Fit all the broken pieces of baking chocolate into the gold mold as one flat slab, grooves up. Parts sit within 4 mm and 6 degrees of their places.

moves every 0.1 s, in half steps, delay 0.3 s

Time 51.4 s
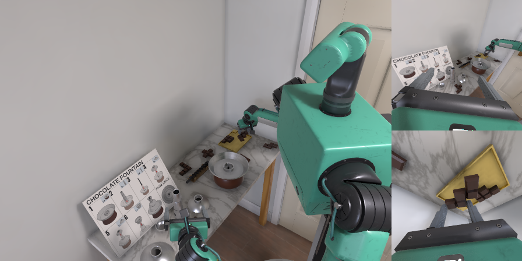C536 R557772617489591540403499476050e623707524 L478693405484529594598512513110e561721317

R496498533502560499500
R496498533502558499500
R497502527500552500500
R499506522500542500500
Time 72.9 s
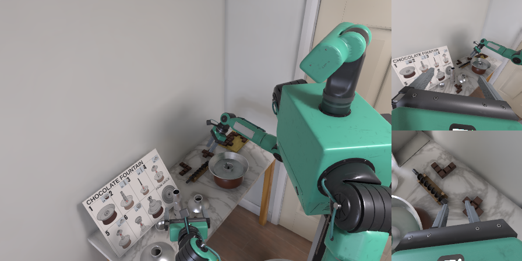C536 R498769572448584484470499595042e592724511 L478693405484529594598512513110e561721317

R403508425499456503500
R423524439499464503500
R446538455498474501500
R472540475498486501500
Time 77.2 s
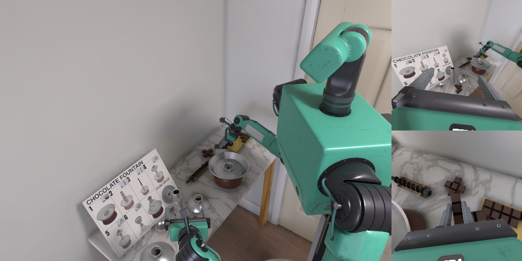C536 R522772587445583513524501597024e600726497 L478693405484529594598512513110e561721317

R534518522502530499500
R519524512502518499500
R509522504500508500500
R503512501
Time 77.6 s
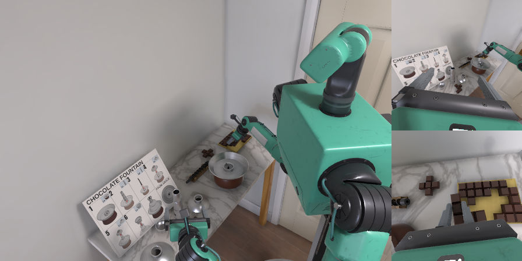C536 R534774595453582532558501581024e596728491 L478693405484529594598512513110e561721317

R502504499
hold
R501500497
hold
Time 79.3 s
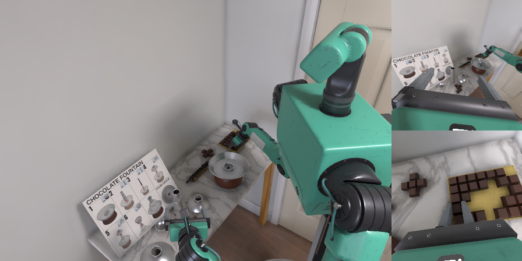C536 R536784597455582535562501578024e594729491 L478693405484529594598512513110e561721317

hold
R502498499500502500510
R502498499500502500507
hold
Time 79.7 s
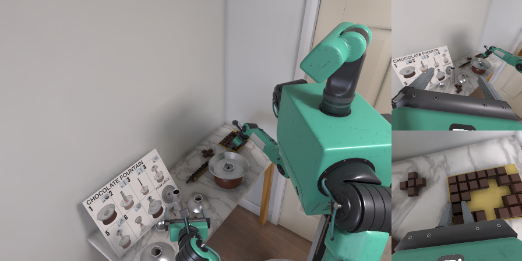C536 R536784597455582535562501578024e594729491 L478693405484529594598512513110e561721317

hold
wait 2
R501468497500498500500e512498500
R499434494501496502536e521498500
R494404478501486502500e530496496
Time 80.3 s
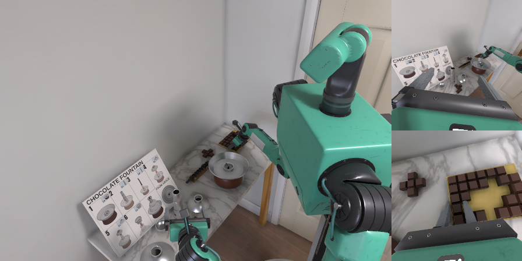C536 R536784597456583535563501578031e594729490 L478693405484529594598512513110e561721317

R485390455502472503500e539494496
R474398432506456503500e549490492
R467420412509446504500e555486491
R464444403509440504500
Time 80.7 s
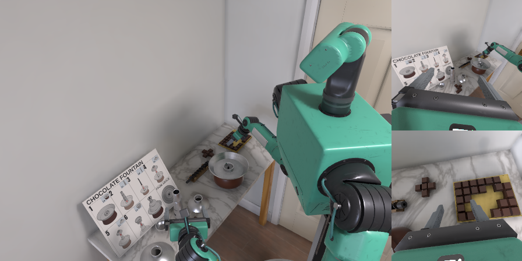C536 R534766592451582531554500584067e600728490 L478693405484529594598512513110e561721317

R465464400511438503500
R464480398514436501500
R464490398517438497500
R465494400518438494500
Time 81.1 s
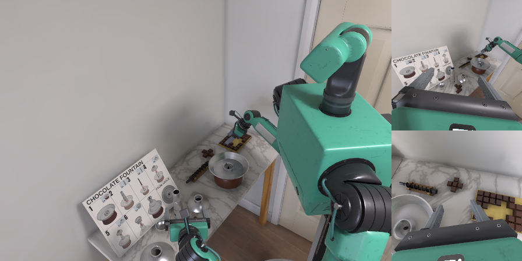C536 R527754575441579517521495598067e608726488 L478693405484529594598512513110e561721317

R465496400519440493500
R463498401519440493500
R463500401520440491500
R465500400521442488500e508492537
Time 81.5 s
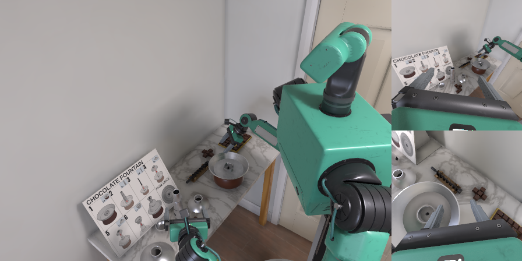C536 R519752554440580500476482595067e616723487 L478693404484529594598512513110e561721317

R466498402521442488500e499494542
R466498402520442486500e482498545
R463498401520442486500e468502549
R463498401519442484500e454504552
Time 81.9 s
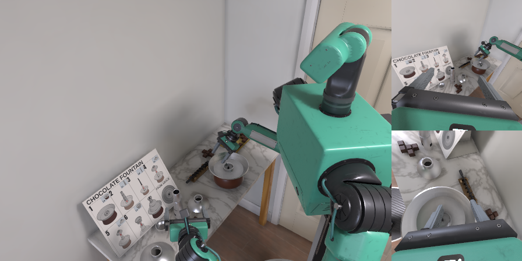C536 R510752530451587489433471568067e619721494 L478693405484529594598512513110e561721317

R464498403519444484500e438506552
R464498403518444483500
R465498400515442482500
R465498400513442483500
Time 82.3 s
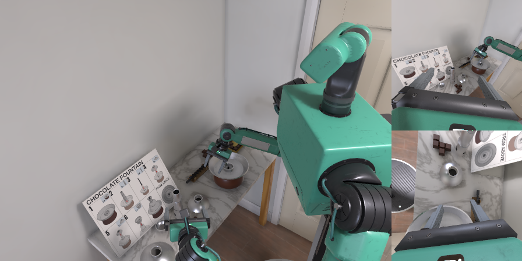C536 R502752508468594485408473529067e610721505 L478693405484529594598512513110e561721317

R464498403512440484500
R464500403510440485500
R465506400508440486500
R465518400505440485500
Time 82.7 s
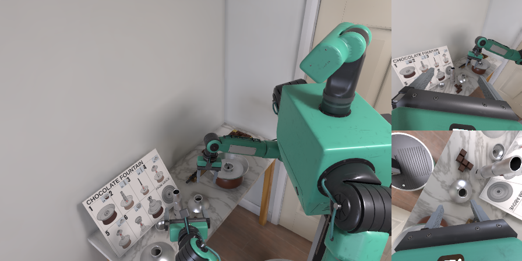C536 R494752487487598487402485485067e589724512 L478693405484529594598512513110e561721317

R466532402502440487500
R467556408498442489500
R472576417498450492500
R482584441497466495500
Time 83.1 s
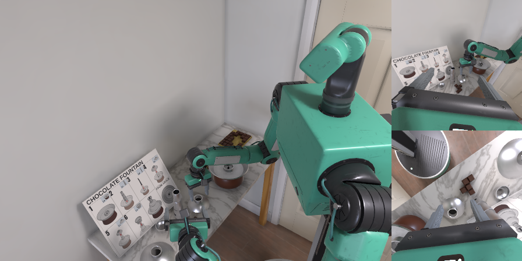C536 R486757466503599490418497443067e567725509 L478693404484529594598512513110e561721317

R490580467496480498500
R496562486497490499500
R501542495
R502524499
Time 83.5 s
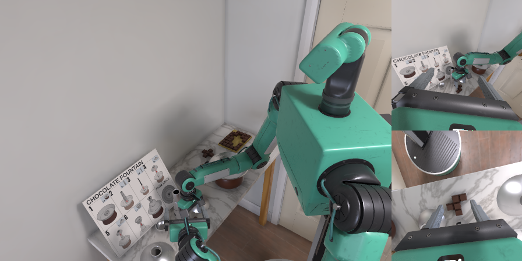C536 R481772454511599492436501423067e558725503 L478693404484529594598512513110e561721317

R502514499
hold
R502502499
hold
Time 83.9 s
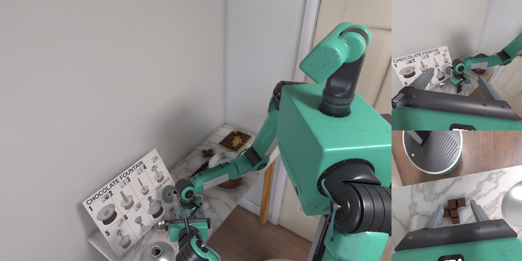C536 R480781453512599491438500421067e557725501 L478693404484529594598512513110e561721316

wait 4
R502498503
hold
hold
R502500499
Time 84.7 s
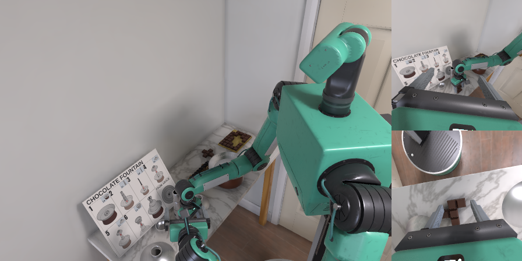C536 R480781453511599491438500421067e557725501 L478693404484529594598512513110e561721317

hold
R502500499
R501510502
R499520503501502502500
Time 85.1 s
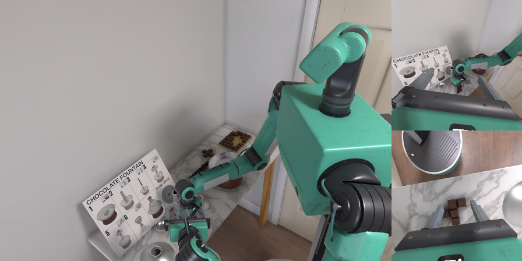C536 R480781453511599491438500422067e557725501 L478693404484529594598512513110e561721317

R499522503
R501518502
R503512501
R502506499
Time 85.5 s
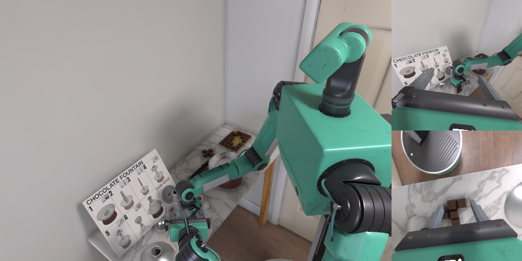C536 R480784453511599491437500422067e557726500 L478693404484529594598512513110e561721317

hold
hold
R501498502500500500479
hold
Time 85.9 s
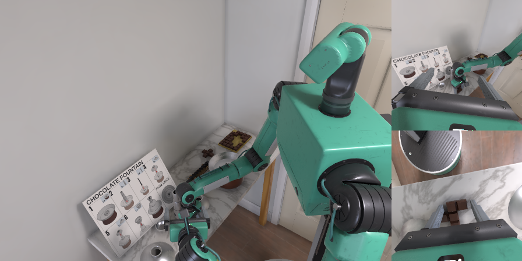C536 R480787453511599491437500422067e558726500 L478693404484529594598512513110e561721317

hold
hold
hold
R503498501500500500496
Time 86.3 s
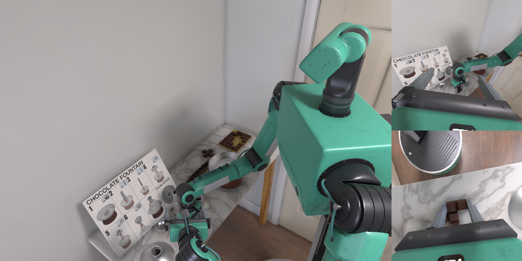C536 R480787453511599491437500422050e557726500 L478693404484529594598512513110e561721317

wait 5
R500468500
R502434503
R508402518e497490530
R517386534
R528390560
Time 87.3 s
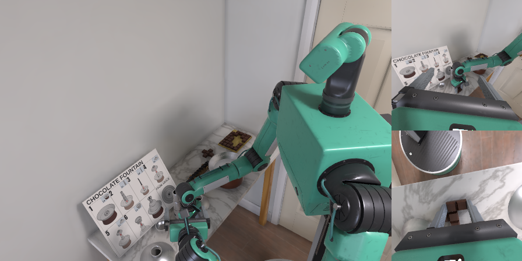C536 R480782453511599491437500422050e557725501 L478693404484529594598512513110e561721317

R539406584e519474584
R548428602e518444631
R552450613e523416658
R555468618e543414642
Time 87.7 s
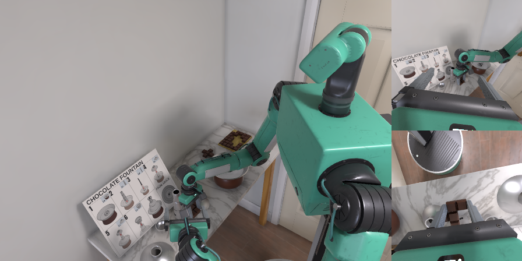C536 R484760463510599491437499422050e561722514 L478693404484529594598512513110e561721317

R557480622
R557488622500492500500
R559494621502480499500
R560498623502466499500
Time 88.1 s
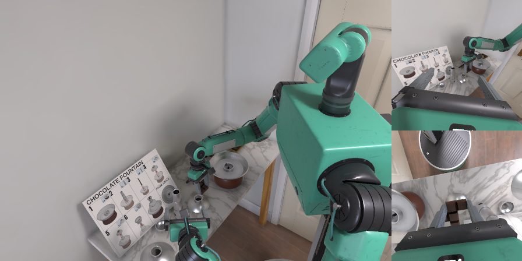C536 R495751487511599491437500422050e571705543 L478693405484529594598512513110e561721317

R558498624500456500500e557394573
R555498623500450500500e558398559
R557498622502448499500e554398549
R560496623502448499500e550402538
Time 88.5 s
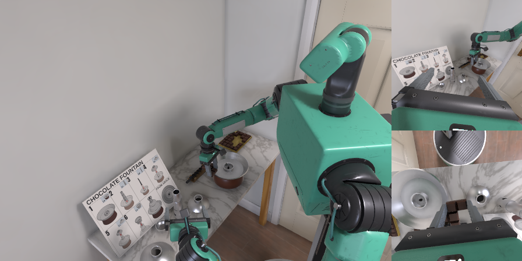C536 R508750513512599493453500412050e586684561 L478693405484529594598512513110e561721317

R560496623502450499500e556416525
R559498621503450501500e567454503
R559498621503448501500e584510474
R562498622502448499500e593548453
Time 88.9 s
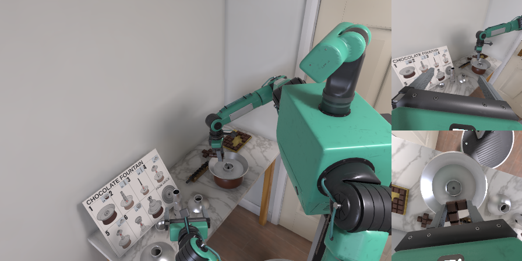C536 R518750536514599497485500401050e595667568 L478693405484529594598512513110e561721317

R562500622502450499500e581562444
R562504622502450499500e563560445
R561510620502450499500e546546455
R560522615502450499500e530526471
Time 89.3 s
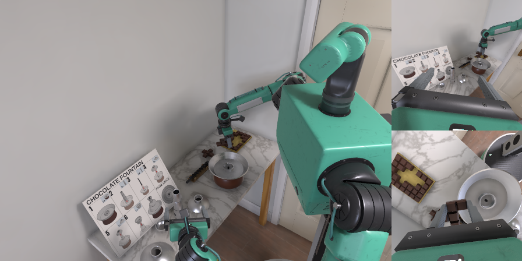C536 R531749566513599504528500404050e616669561 L478693405484529594598512513110e561721316

R557538610502452499500e513504490
R550564598503456501500
R543584581501464502500
R530590555500476500500
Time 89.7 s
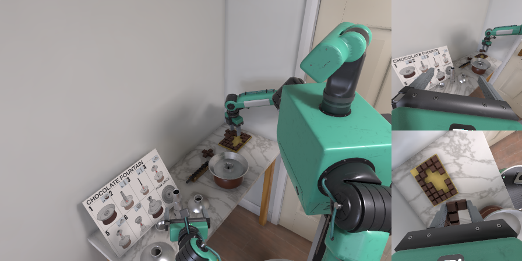C536 R542751589512599508557500418050e622675555 L478693405484529594598512513110e561721317

R518584527502486499500
R508566507
R503546498500498500500
R502526496
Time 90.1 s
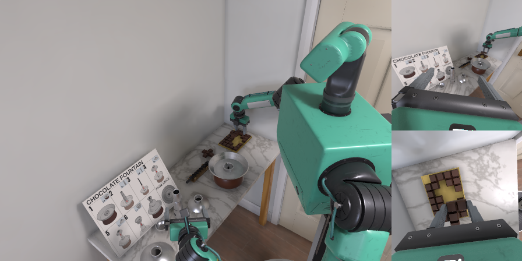C536 R551767608509599511577501436050e620676556 L478693405484529594598512513110e561721317

R502514496
hold
R501500497
hold
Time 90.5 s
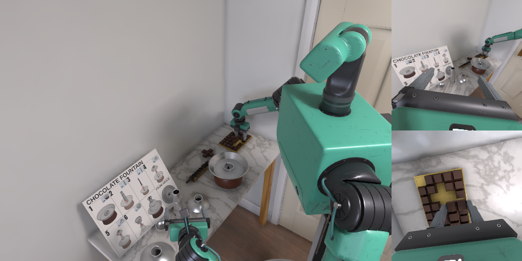C536 R552778609509599512579501438050e616681555 L478693405484529594598512513110e561721317

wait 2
R502498499
hold
R501504497501500502500
R498508497
R500510496
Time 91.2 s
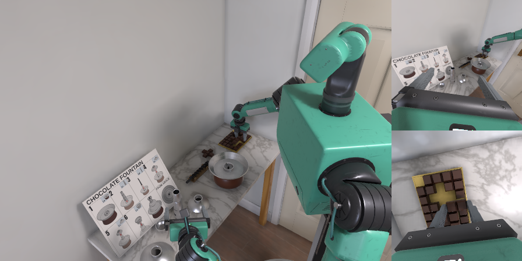C536 R552779609509599512579501438050e615682554 L478693405484529594598512513110e561721317

R501510497
R502510499
R502508499
R501508497
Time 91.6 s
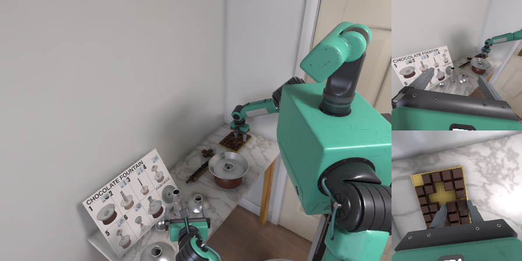C536 R551781609508599513579501438050e614683554 L478693405484529594598512513110e561721317

R501510497
R502508499
R502504499
hold
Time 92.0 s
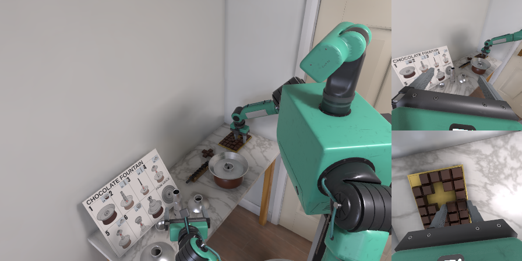C536 R551784609508599513578501438050e613684553 L478693405484529594598512513110e561721317

R502500499
hold
R503500498501500502510
R503500498501500502507
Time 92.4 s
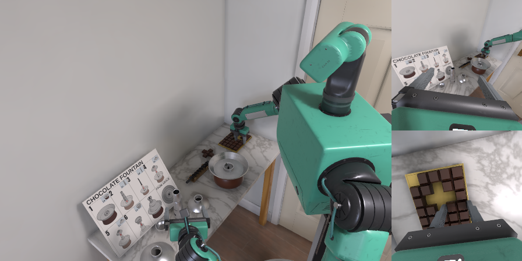C536 R551786609508599513579501438050e612685553 L478693405484529594598512513110e561721317

R503500498
hold
hold
hold
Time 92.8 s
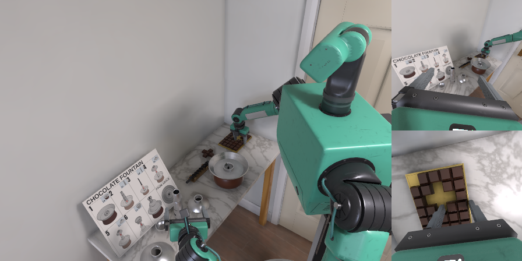C536 R551786609508599513579502438057e613685553 L478693405484529594598512513110e561721317

R498474497
R489450493503500498536
R458444480510498494500
R427454466515498489500
R406474458517500485500
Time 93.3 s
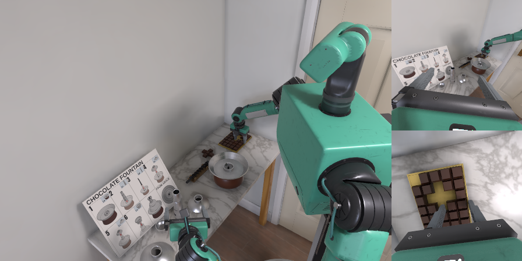C536 R550781608509599513579502438057e614683554 L478693405484529594598512513110e561721317

R400492456519500484500
R399498454519500484500
R402498455519500484500e403544492
R400498456519500484500e397550479
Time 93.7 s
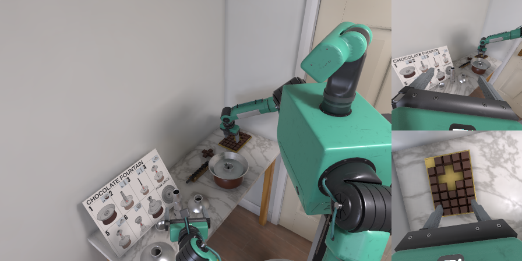C536 R535775602517596524579502439082e607682557 L478693405484529594598512513110e561721317

R404498454517500485500
R414502460515500486500
R432510468513500490500
R458516480508500493500
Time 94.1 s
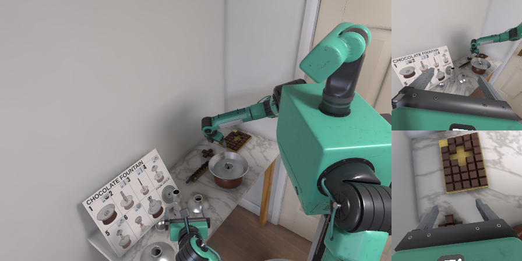C536 R510775592529588538579501438093e581693555 L478692405484529594598512513110e561721317

R482520489
R497518495
R501510497
hold
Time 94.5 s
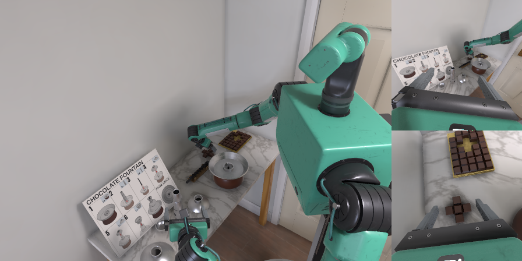C536 R500778587535583543579499438093e569698550 L478693405484529594598512513110e561721317

R501500497
hold
hold
hold
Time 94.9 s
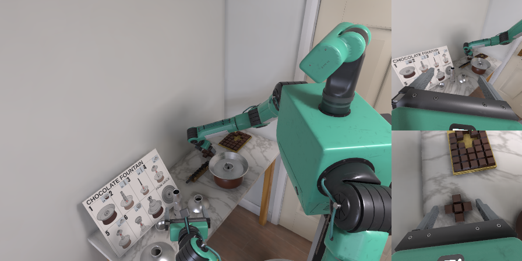C536 R500780587534583543579500438093e567699548 L478693405484529594598512513110e561721316

hold
hold
R503496498
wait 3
R503508498
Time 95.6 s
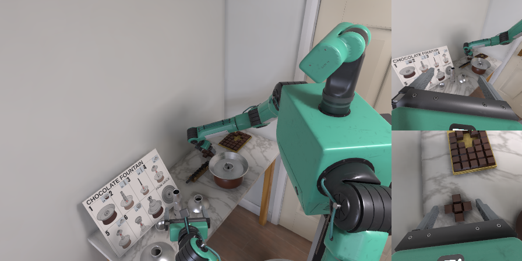C536 R500780587534584543579500438093e567699548 L478693405484529594598512513110e561721316

R504518500503500501500
R503520501
R502514499
R502508499
hold
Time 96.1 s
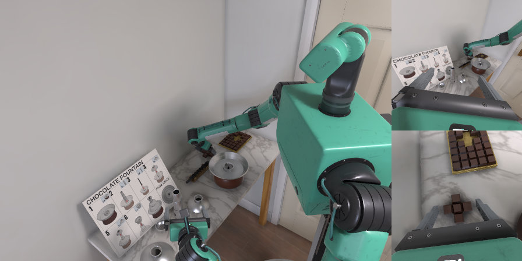C536 R500783587534583544579500438093e566701547 L478693405484529594598512513110e561721317

R502500499
R502498499498500501479
hold
hold
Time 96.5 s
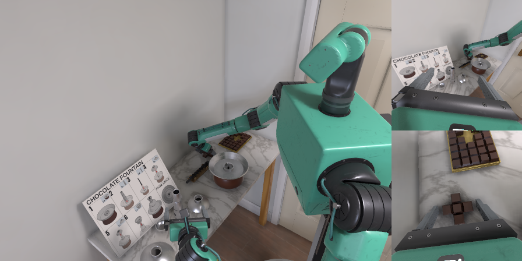C536 R500785587534583544579501438093e566701546 L478693405484529594598512513110e561721317

hold
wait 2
R503470498
R511444503
R537434524
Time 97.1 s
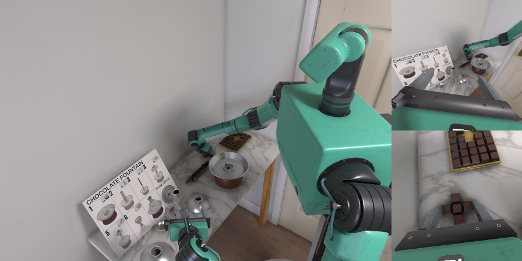C536 R500785587534584543579500438076e566701546 L478693405484529594598512513110e561721317

R568444546
R591464560
R599484567
R599494567e564462523
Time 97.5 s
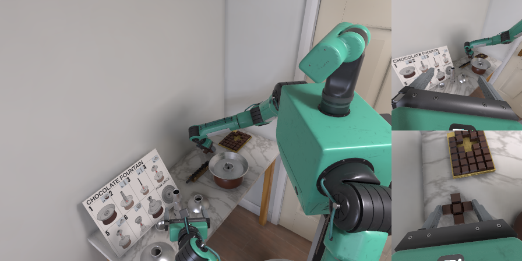C536 R503776589533584544579501438076e572697551 L478693405484529594598512513110e561721317

R598496565
R599496567502502499500
R597496566
R583502556
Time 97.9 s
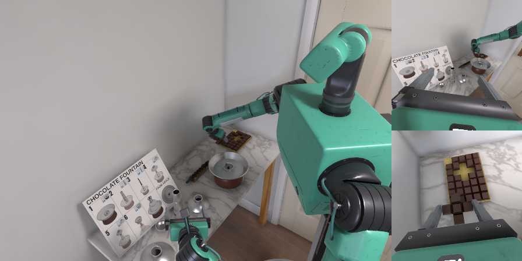C536 R523772603533584543579500439076e587686559 L478693405484529594598512513110e561721316

R567510544
R543518526
R520522511
R507518500
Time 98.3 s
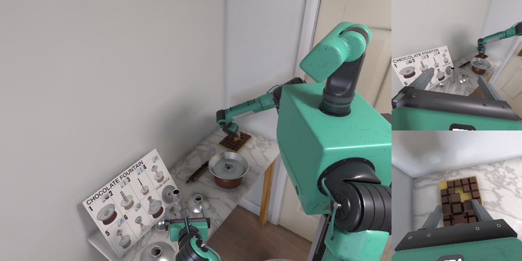C536 R543773617534584543578500438076e598678562 L478693405484529594598512513110e561721316

R502510499
R503504498
hold
hold
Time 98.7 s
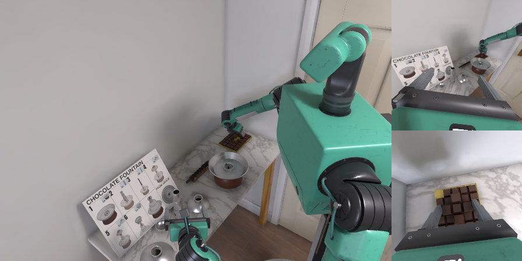C536 R549777621534583543578500438076e599680561 L478693405484529594598512513110e561721316

hold
R499508498500498500500
R499518498
R499516498
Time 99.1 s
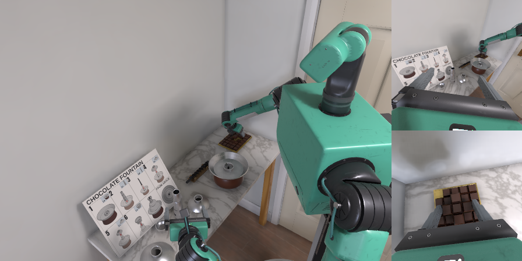C536 R549778621534583543578500438076e599680561 L478693405484529594598512513110e561721317

R502508499
R502502499
hold
R502500499
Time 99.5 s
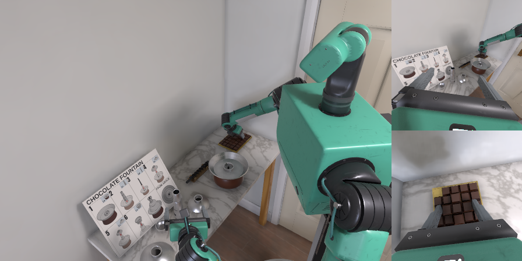C536 R548781621534583544579500439076e598683560 L478693405484529594598512513110e561721316

hold
hold
R502498499498500501510
R502498499498500501507
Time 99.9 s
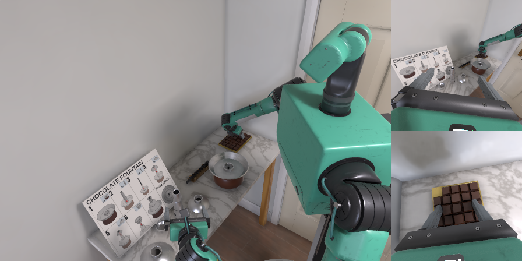C536 R549782621534583544579500439076e597683559 L478693405484529594598512513110e561721317

hold
hold
hold
hold
